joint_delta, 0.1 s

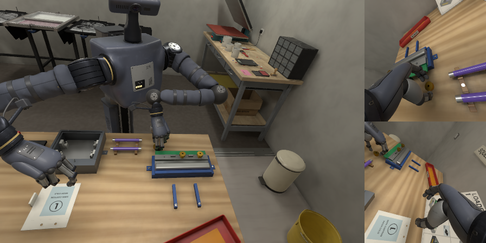R joints 122 115 -99 118 107 -82 -32, 326 -463 200, 0 0 -100, 80 60 0, 62, tips 15 8 125, 24 86 125, 6 86 125, -10 40 66, -22 39 60. L joints 74 6 -106 134 31 -99 104, 293 -62 34, 0 0 -100, -92 39 0, 35, tips 15 -22 124, 24 -71 125, 6 -72 125, -10 -40 66, -21 -39 59. Torso joints 698. Base. Camera 733 -495 670, -46 64 -61, 74 66 13

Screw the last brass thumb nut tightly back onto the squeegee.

R500500500501500500501501t500500500i500500500m500500500r500500500l500500500 L473483493482487460542490t500492500i500506500m500507500r500500500l501500500 B500500500
